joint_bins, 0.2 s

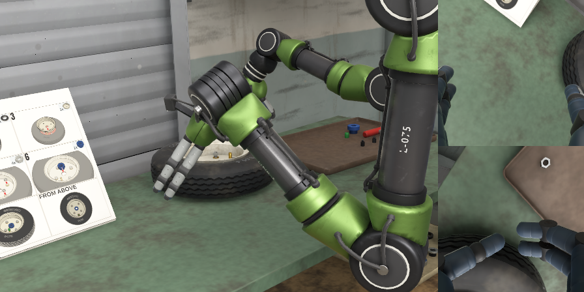R joints -3 46 62 22 -76 137, 773 -153 79, 4 -8 -100, -71 -71 3, 13, tips 0 -15 130, 12 14 131, -12 14 131. L joints 24 -2 140 48 -93 106, 500 297 152, 58 10 -81, 43 -88 20, 126, tips 0 75 146, 12 -74 146, -12 -74 146. Torso joints 587. Base. Camera -339 933 505, 72 -63 -29, -67 -75 -4

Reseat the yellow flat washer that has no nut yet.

145 137 98 147 131 101 26 128 128 128 128 128 128 128 128 128 128 128 128 128 128 128 255 128 128 128 128 128 128 128 128 128 128 128 128 128
